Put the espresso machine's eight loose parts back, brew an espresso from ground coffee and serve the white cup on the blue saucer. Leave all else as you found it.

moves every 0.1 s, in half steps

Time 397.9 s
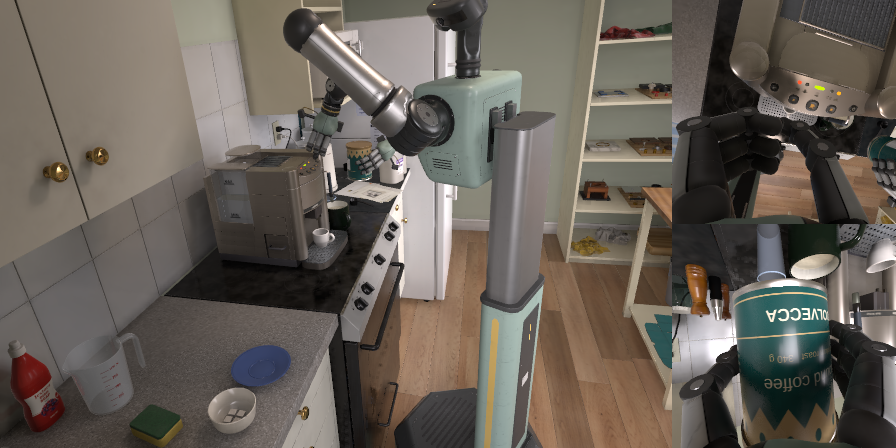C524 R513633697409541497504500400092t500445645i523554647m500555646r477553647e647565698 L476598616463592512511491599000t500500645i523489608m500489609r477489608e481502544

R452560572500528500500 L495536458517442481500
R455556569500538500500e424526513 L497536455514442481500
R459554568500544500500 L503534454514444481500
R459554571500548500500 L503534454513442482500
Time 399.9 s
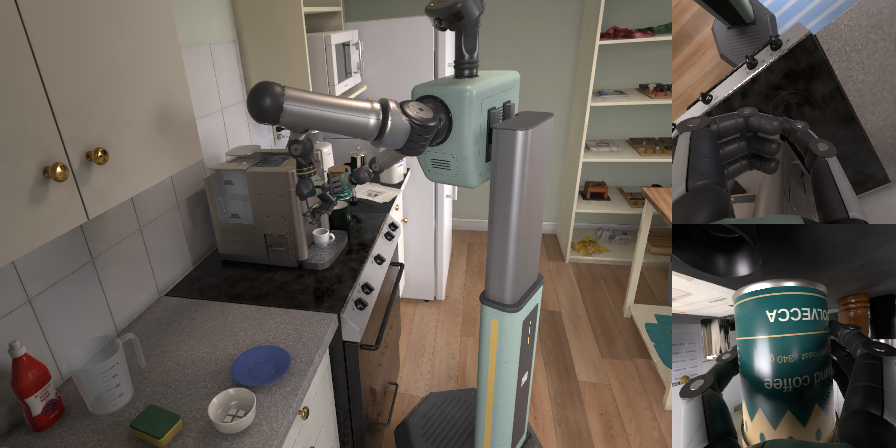C524 R491674755458543580411500454092t500445645i523554647m500555646r477553647e588599686 L475638572513599492422505438000t500500645i523489608m500489609r477489608e461537511

L500534460487440494500
L500534460486444495500
L501530466486452495500e497518492
L502516480491470498500e499506499
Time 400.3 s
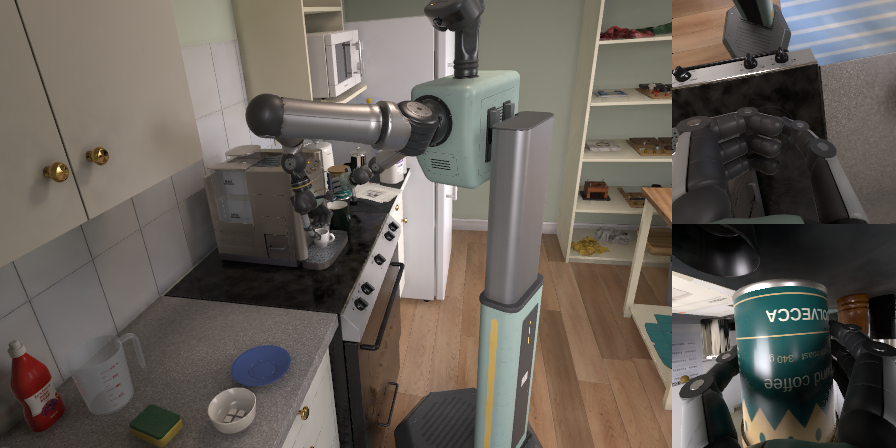C524 R491674755458543580411500454092t500445645i523554647m500555646r477553647e588599686 L474645564522597488452500413000t500500645i523489608m500489609r477489608e460543507

hold
L504498498
hold
hold
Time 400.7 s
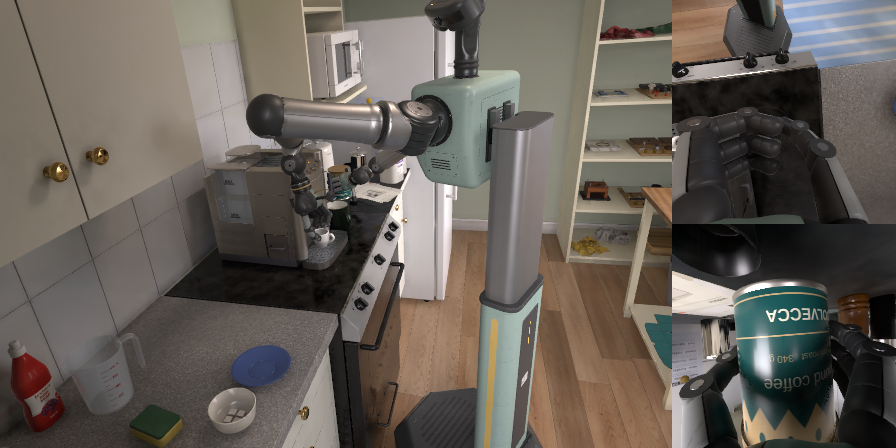C524 R491674755458543580411500454092t500445645i523554647m500555646r477553647e588599686 L474646564522597488453500412000t500500645i523489608m500489609r477489608e460543506

hold
R504496501 L503498500
L504498501
hold
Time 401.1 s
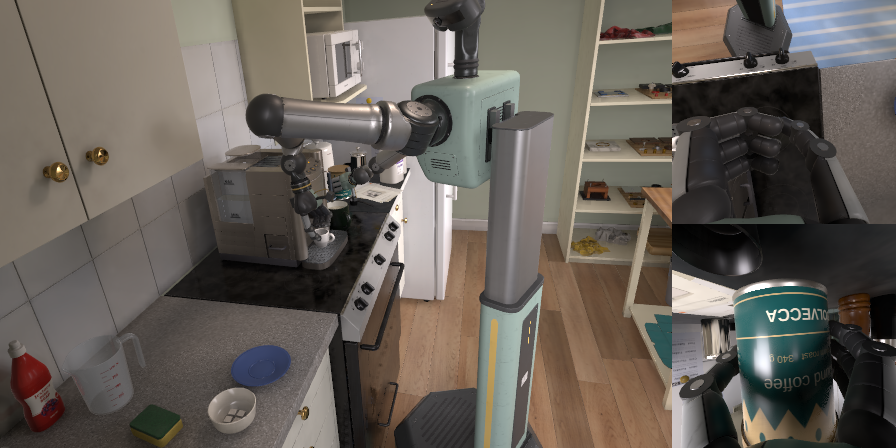C524 R491674756458543580411500454092t500445645i523554647m500555646r477553647e588599686 L474646564522597488453500412000t500500645i523489608m500489609r477489608e460543507

L504498501
hold
hold
hold
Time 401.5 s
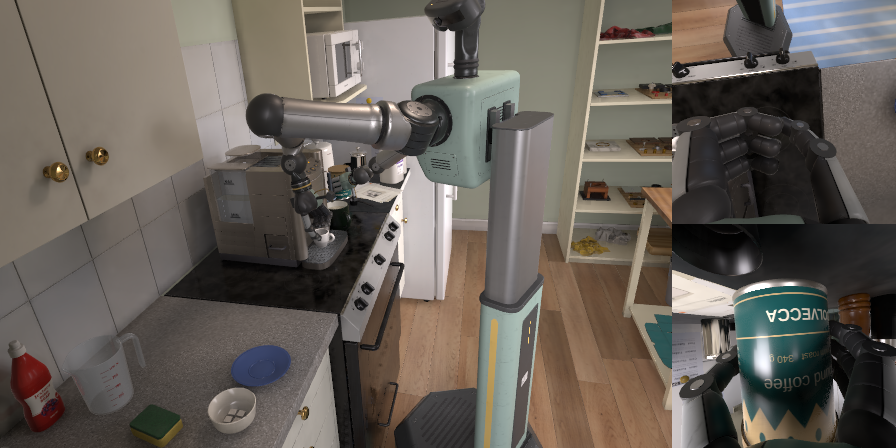C524 R491674756458543580411500454092t500445645i523554647m500555646r477553647e588599686 L475646564522597488453500412000t500500645i523489608m500489609r477489608e460543507

R504500498
R504504498
R504508498
R501508499
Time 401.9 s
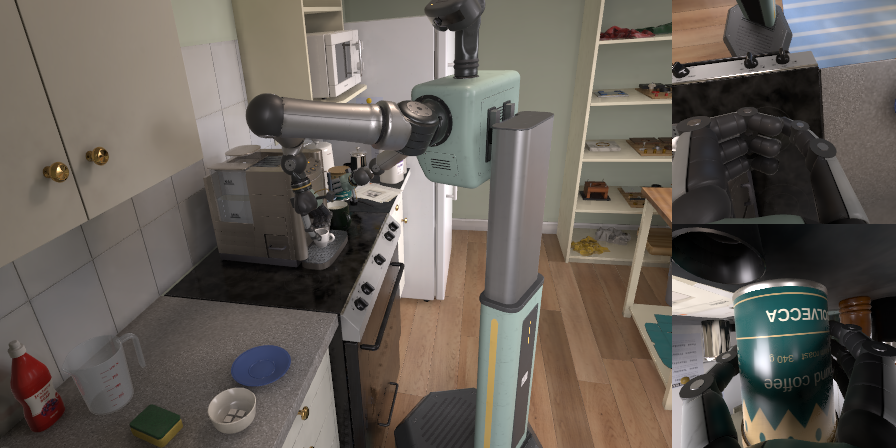C524 R491676756458543580411500454092t500445645i523554647m500555646r477553647e588600686 L475646564522597488453500412000t500500645i523489608m500489609r477489608e460543507

R501508499
R501508499
R504508498
R504510498
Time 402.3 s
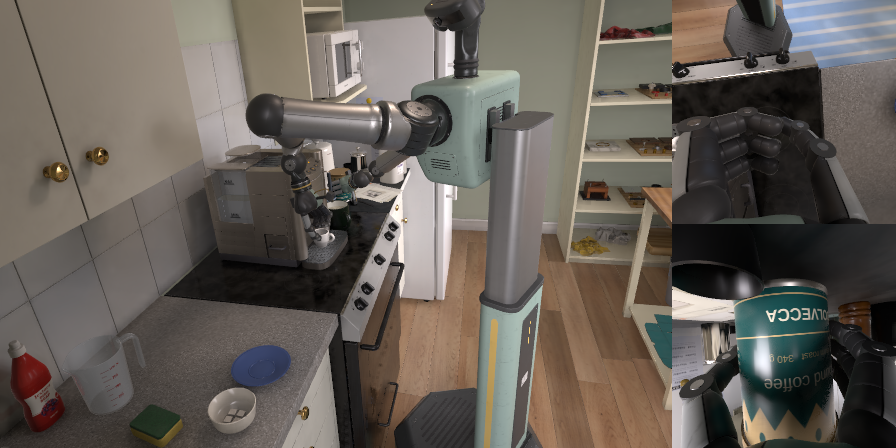C524 R491678756458543580411500454092t500445645i523554647m500555646r477553647e587601684 L475646564522597488453500412000t500500645i523489608m500489609r477489608e460543507

R503508500
R501508499
R503508497
R504508498
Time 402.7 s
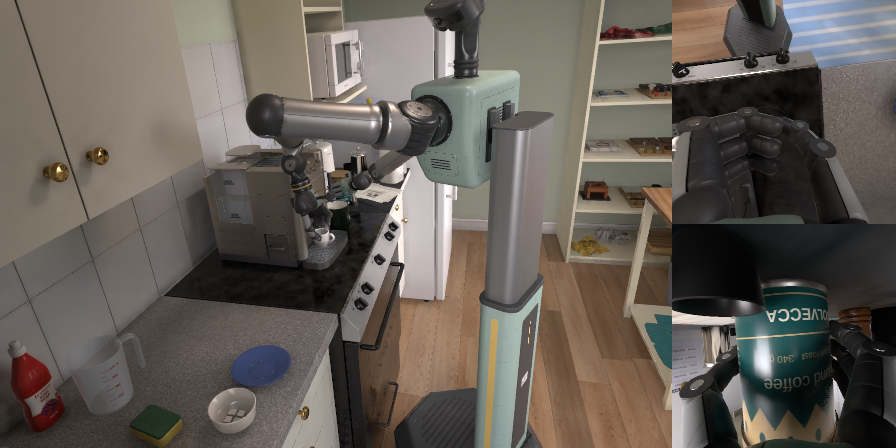C524 R491681756458543580411500454092t500445645i523554646m500555646r477553647e585603682 L475646564522597488453500412000t500500645i523489608m500489609r477489608e460543507

R503508500
R504496498
hold
hold
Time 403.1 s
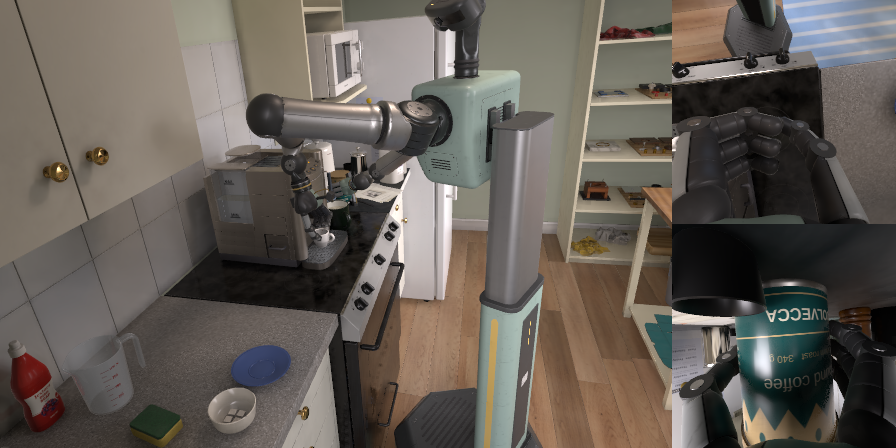C524 R491681756458543580411500454092t500445645i523554646m500555646r477553647e585603682 L475646564522597488453500412000t500500645i523489608m500489609r477489608e460543507

hold
hold
hold
hold
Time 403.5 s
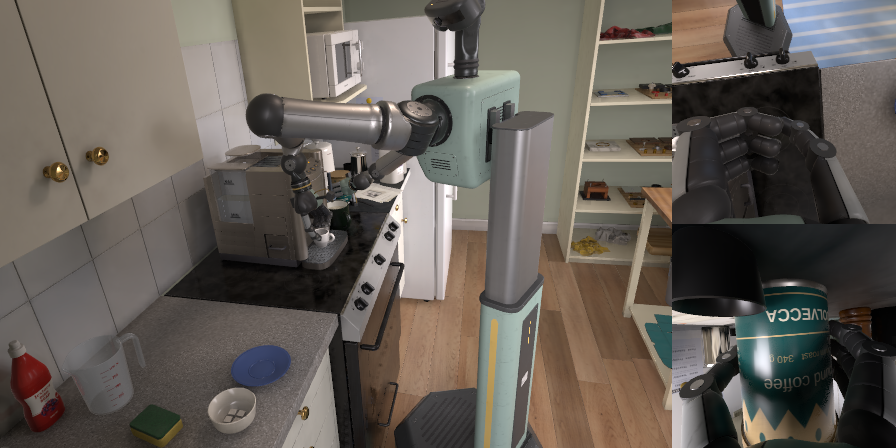C524 R491681756458543580411500454092t500445645i523554647m500555646r477553647e585603682 L475646564522597488453500412000t500500645i523489608m500489609r477489608e460543507

Rt500529498i500483500m500483501r500482500
Rt500510500i500494500m500494500r500494500
Rt500499500i500501500m500501500r500501500
hold
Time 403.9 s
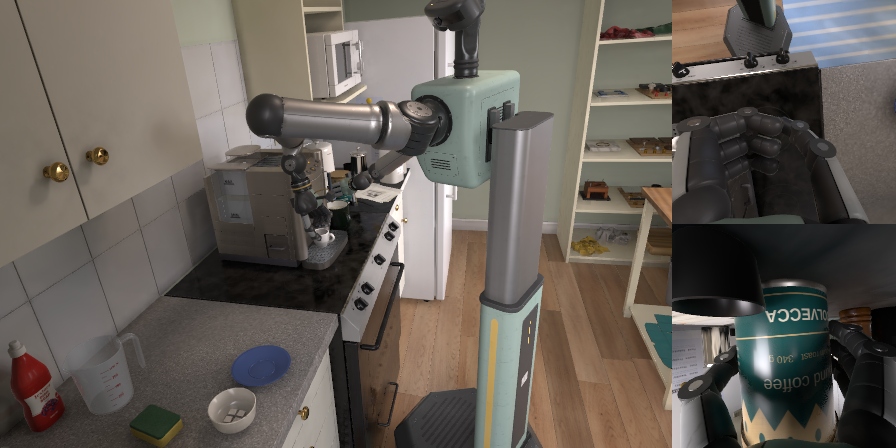C524 R491681756458543580411500454096t500443644i523555646m500556646r477554647e585603682 L475646564522597488453500412000t500500645i523489608m500489609r477489608e460543507

Ri500501500m500501500r500501500
Rt500500501i500501500m500501500r500501500
Rt500498500i500503500m500503500r500503500
Rt500493500i500507500m500506500r500506500
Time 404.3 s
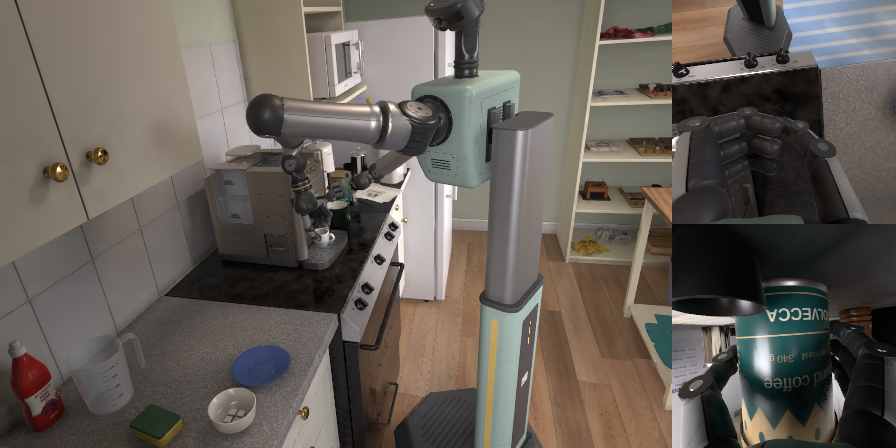C524 R491680756458543580411500454099t500441645i523557646m500559646r477557647e585603682 L475646564522597488453500412000t500500645i523489608m500489609r477489608e460543507

Rt500491500i500509500m500508500r500509500
Rt500490500i500510500m500509500r500511500
Rt500492500i500509500m500508501r500510500
Rt500492500i500508500m500507501r500508500
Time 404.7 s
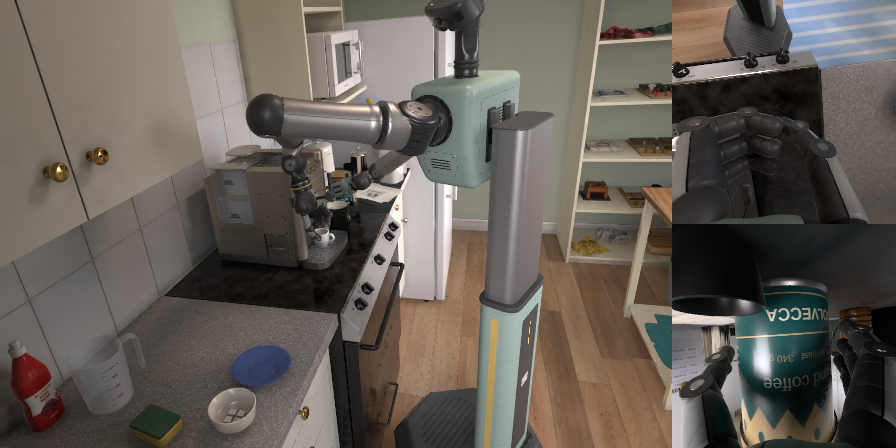C524 R491680756458543580411500454122t500430645i523570646m500570646r477570647e585603682 L475646564522597488453500412000t500500645i523489608m500489609r477489608e460543507

Ri500504500r500504500
Rt500497500i500501500m500501500
hold
hold
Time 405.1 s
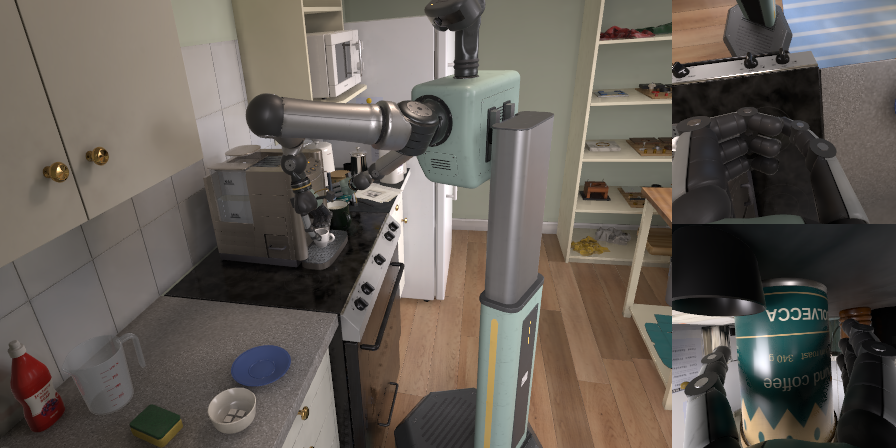C524 R491680756458543580411500454126t500426645i523572646m500572647r477572647e585603682 L475646564522597488453500412000t500500645i523489608m500489609r477489608e460543507

hold
hold
hold
hold
